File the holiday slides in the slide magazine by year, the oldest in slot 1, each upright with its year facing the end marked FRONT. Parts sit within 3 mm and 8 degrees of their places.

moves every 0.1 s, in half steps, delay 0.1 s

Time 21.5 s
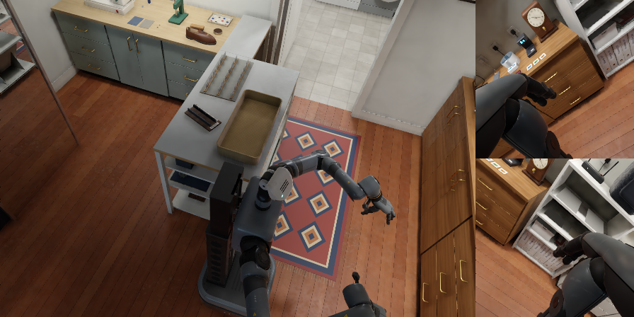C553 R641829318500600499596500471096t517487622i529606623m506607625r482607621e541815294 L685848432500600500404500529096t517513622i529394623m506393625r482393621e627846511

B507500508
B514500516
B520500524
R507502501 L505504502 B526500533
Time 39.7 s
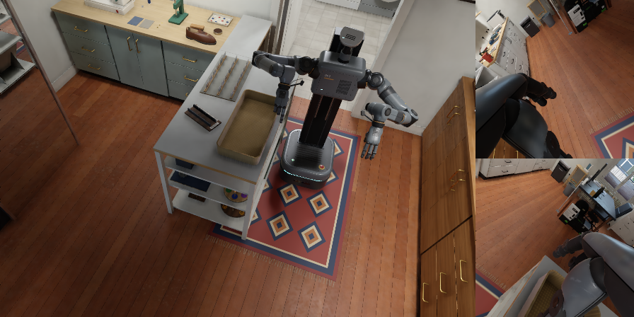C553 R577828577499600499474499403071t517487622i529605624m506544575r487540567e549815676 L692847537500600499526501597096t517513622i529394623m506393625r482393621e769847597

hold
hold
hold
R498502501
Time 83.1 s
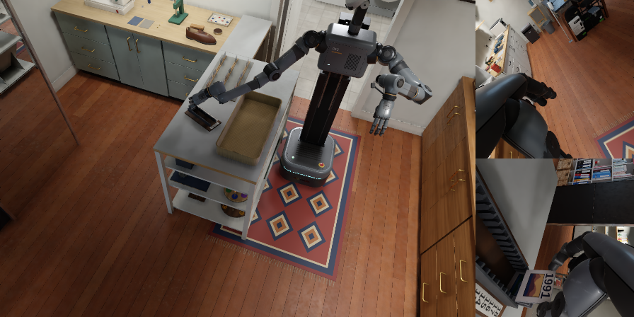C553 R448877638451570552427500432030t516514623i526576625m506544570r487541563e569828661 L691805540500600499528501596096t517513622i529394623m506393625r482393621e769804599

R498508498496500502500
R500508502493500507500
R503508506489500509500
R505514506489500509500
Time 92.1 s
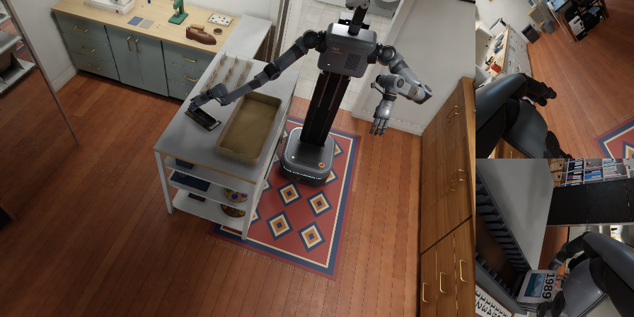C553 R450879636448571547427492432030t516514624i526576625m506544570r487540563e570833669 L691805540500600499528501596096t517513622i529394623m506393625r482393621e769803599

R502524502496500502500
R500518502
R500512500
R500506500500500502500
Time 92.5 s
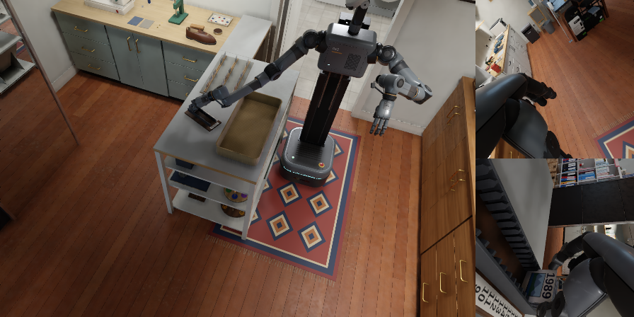C553 R450883637446571545427488432030t516514624i526576625m506544570r487540563e571835670 L691805540500600499528501596096t517513622i529394623m506393625r482393621e769803599

R500504500
hold
hold
Rt501502500i500499500
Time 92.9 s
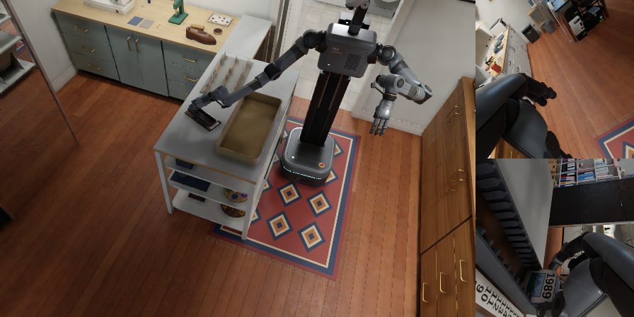C553 R451884637446571545427488432030t516514624i526576625m506544570r487540563e571835670 L691805540500600499528501596096t517513622i529394623m506393625r482393621e769803599

Rt500499500i500500501
Ri500501500
Rt500498500i500501500
Rt500497500i500502499
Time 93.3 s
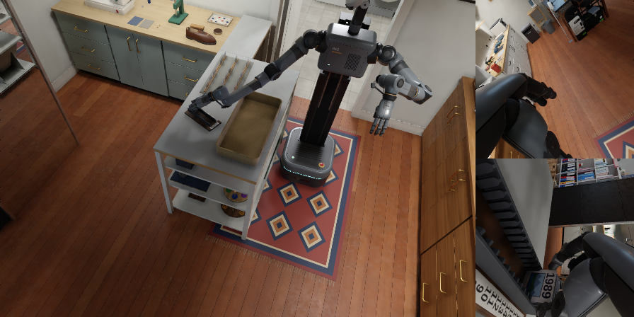C553 R451884637446571545427488432032t516513624i526577625m506544570r487540563e571835670 L691805540500600499528501596096t517513622i529394623m506393625r482393621e769803599

Ri500503500
Rt500499500i500503500m500500502r500500501
Rm500500503r500500503
R500494502m500500504
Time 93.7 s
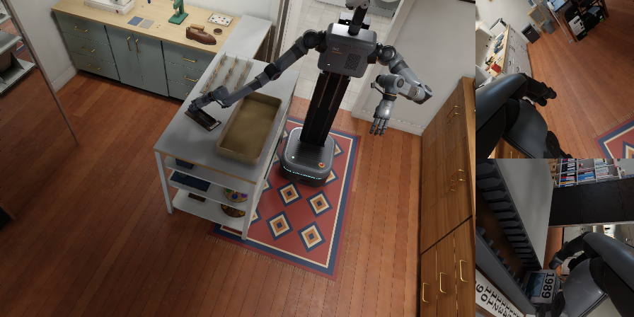C553 R451884637446571545427488432035t516510624i527580625m506544571r487540563e571835670 L691805540500600499528501596096t517513622i529394623m506393625r482393621e769803599

R501480508i500501500r500500503
R507470527m500500502
R514466555
R520474580500494500500
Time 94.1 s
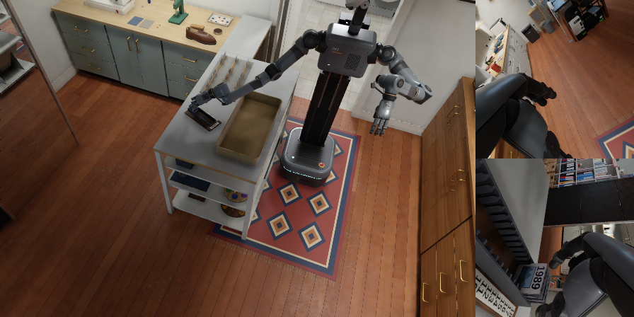C553 R452879641446571545428488432035t516511624i527581625m506544574r487540566e573837673 L691805540500600499528501596096t517513622i529394623m506393625r482393621e769803599

R526488594500486500500
R526498600500480500500
R527500602500478500500
R527502602500480500500
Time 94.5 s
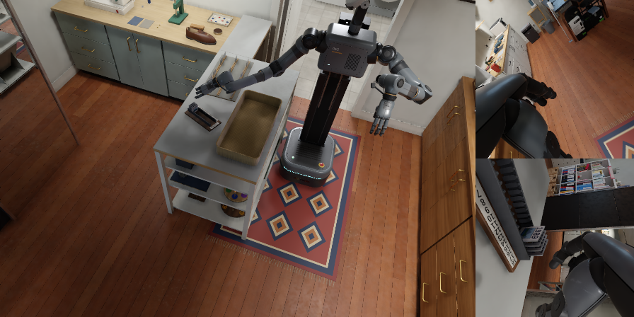C553 R457876661441571539436487424035t516511624i527581625m506544575r487540567e580845693 L691805540500600499528501596096t517513622i529394623m506393625r482393621e769803599

R527502604500482500500
R527502604500480500500
R527502604500480500500
R527502604500480500500
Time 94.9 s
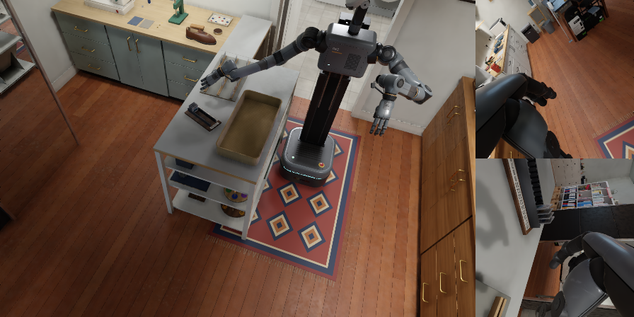C553 R463876683435570530448488415035t516511624i527581625m506544575r487540567e587843719 L691805540500600499528501596096t517513622i529394623m506393625r482393621e769803599

R527502604500482500500
R527504602500482500500
R526506598498484500500
R523510586498488498500
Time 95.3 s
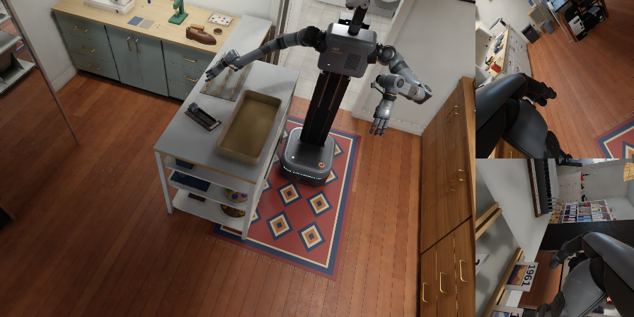C553 R468876704431570520460488409035t516511624i527581625m506544575r487540567e591827743 L691805540500600499528501596096t517513622i529394623m506393625r482393621e769804599

R517512567
R510510541500500500500
R506506517
hold
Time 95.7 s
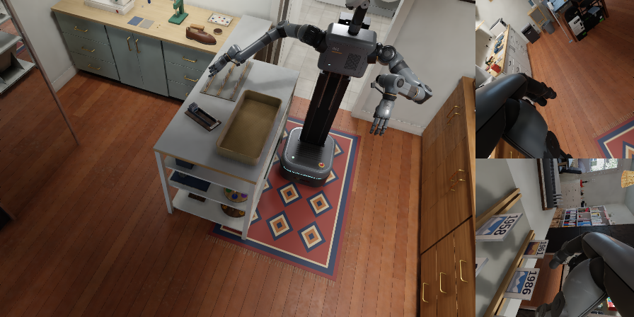C553 R472878716431570518464487408035t516511624i527581625m506544575r487540567e591811753 L691805541500600499528501596096t517513622i529394623m506393625r482393621e769804599

hold
hold
R500516498
R500530496
R500536496
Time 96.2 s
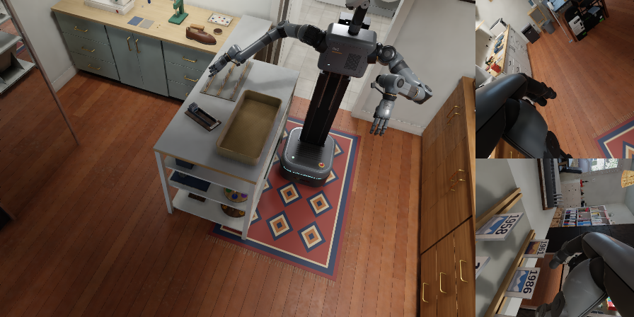C553 R472879716431570518464487408035t516511624i527581625m506544575r487540567e591812753 L691805540500600499528501596096t517513622i529394623m506393625r482393621e769803599

R500532498
R500520500
hold
hold
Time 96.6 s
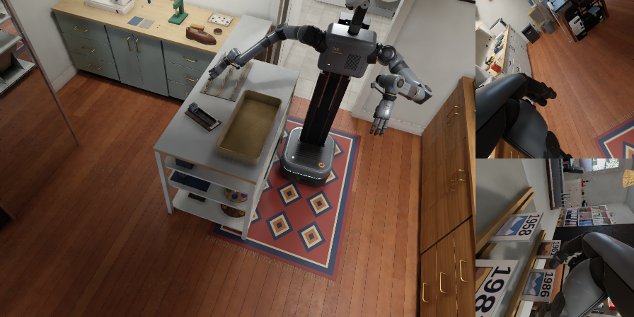C553 R472885716431570518464487408035t516511624i527581625m506544575r487540567e590815751 L691805540500600499528501596096t517513622i529394623m506393625r482393621e769803599

hold
Rt500504500i499495500
hold
Rt500504500i499495500
Rt500504500i499496500
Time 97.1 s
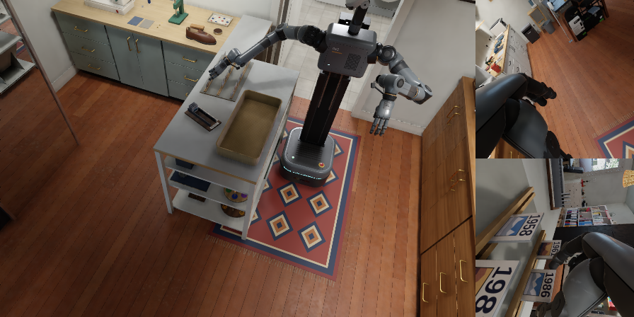C553 R472885716431570518464487408031t516513624i526578625m506544575r487540567e590815751 L691805540500600499528501596096t517513622i529394623m506393625r482393621e769803599

Rt501501500i500498500
Rt501502500i500497500m500500498r500500498
R500494500t501503500i500496500m500500497r500500497
R500478500
R492462503t500504499m500500497r500500498
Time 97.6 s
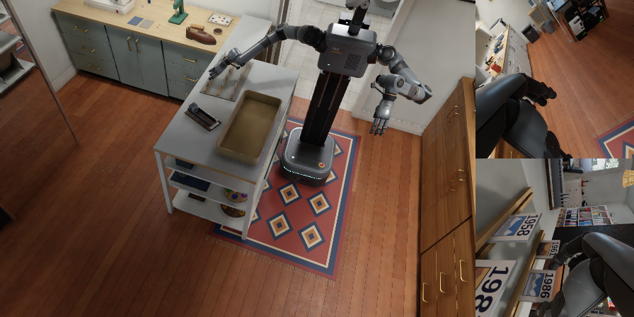C553 R472883716431570518464487408030t517513624i526576625m506544572r487540564e590815751 L691805540500600499528501596096t517513622i529394623m506393625r482393621e769803599

R482448504
R471444487
R464444463502504498500e489514487
R465456435504510498500e497564466
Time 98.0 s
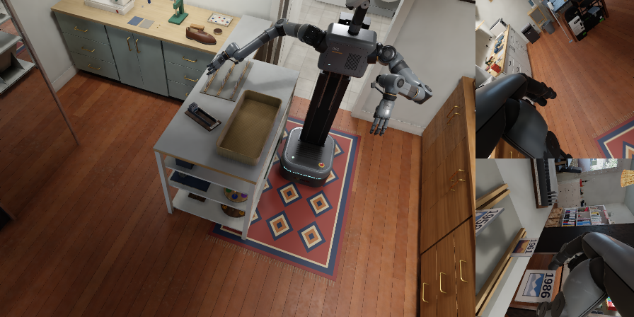C553 R467872714431570518463488408030t516514623i526576625m506544570r487540563e588808752 L691804541500600499528501596096t517513622i529394623m506393625r482393621e769803599

R475478414504514498500e494594442
R480492402504514500500e486594425
R483498397506514499500e477580416
R483500395506516497500e471562413
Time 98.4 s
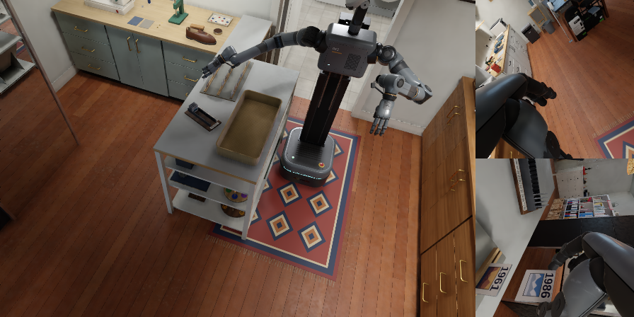C553 R462867696434570526455491411030t516514623i526576625m506544570r487540563e586825741 L691805540500600499528501596096t517513622i529394623m506393625r482393621e769804599

R483500395504516498500
R483498395504514500500
R481496397506514499500
R481498397506516497500
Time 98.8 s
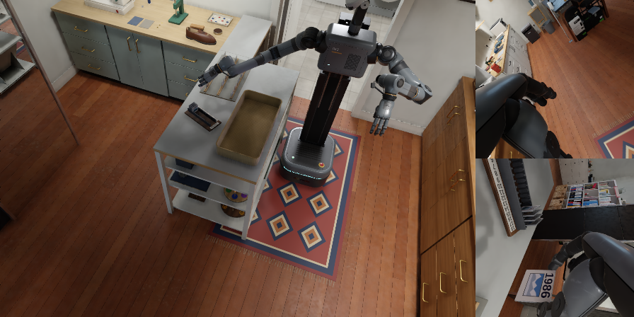C553 R458866674439571536444495417030t516514623i526576625m506544570r487540563e579836722 L691805540500600499528501596096t517513622i529394623m506393625r482393621e769804599

R483498397504516498500
R483498397504514498500
R483498397504514500500
R484500403504514500500
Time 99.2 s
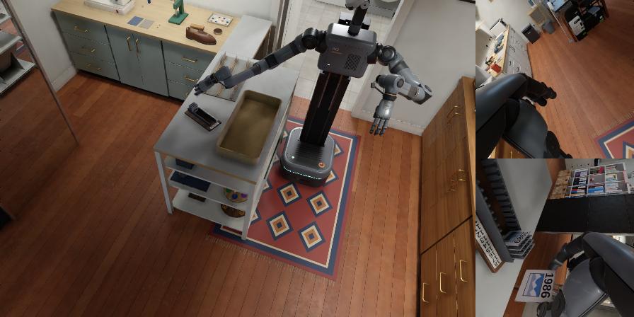C553 R455865652445570545435499424030t516514623i526576625m506544570r487540563e571837700 L691805540500600499528501596096t517513622i529394623m506393625r482393621e769804599

R485504415504512498500
R489512435504508498500
R494524456502504500500
R496526476
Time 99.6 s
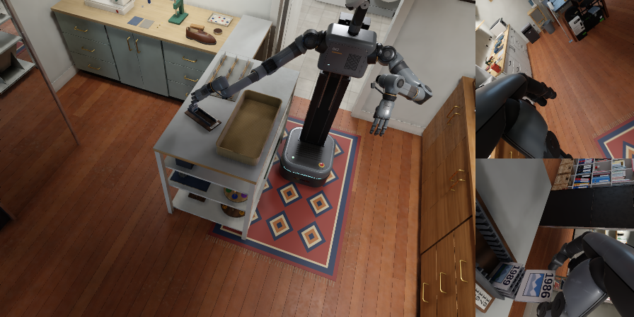C553 R452867636450570552429502430030t516514623i526576625m506544570r487540563e566832679 L691805540500600499528501596096t517513622i529394623m506393625r482393621e769804599

R497516492
hold
hold
hold
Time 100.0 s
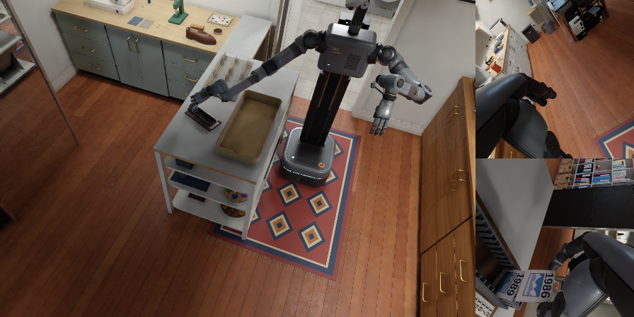C553 R451869634450570552429501430030t516514623i526576625m506544570r487540563e566830675 L691805540500600499528501596096t517513622i529394623m506393625r482393621e769804599

R502516500496500500500
R502528502494500503500
R502534502
R500530502
